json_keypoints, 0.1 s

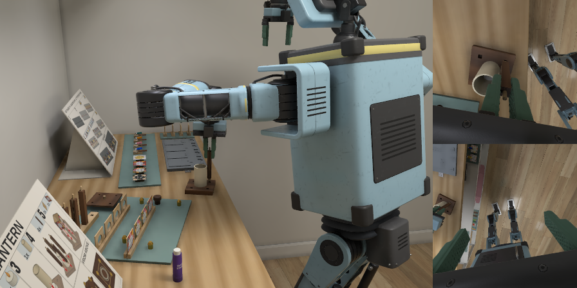R 417 -113 491, 0 0 -100, 0 -100 0, 110. L 385 220 121, 1 0 -100, -68 -73 -1, 13. Base. Camera -634 963 578, 76 -57 -31, -60 -80 1
{"right": {"points": [416.5, -113.1, 610.9, 416.9, -48.0, 490.9, 416.8, -178.0, 490.8]}, "left": {"points": [383.5, 220.0, 241.3, 374.0, 207.4, 121.2, 396.4, 231.6, 121.4]}, "base": [0.0, 0.0, 0.000]}

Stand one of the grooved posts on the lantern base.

{"right": {"points": [416.9, -113.3, 610.6, 417.2, -48.2, 490.7, 417.1, -178.2, 490.6]}, "left": {"points": [383.9, 219.0, 237.3, 378.7, 211.0, 117.2, 392.3, 225.8, 117.3]}, "base": [-0.1, 0.0, 0.000]}
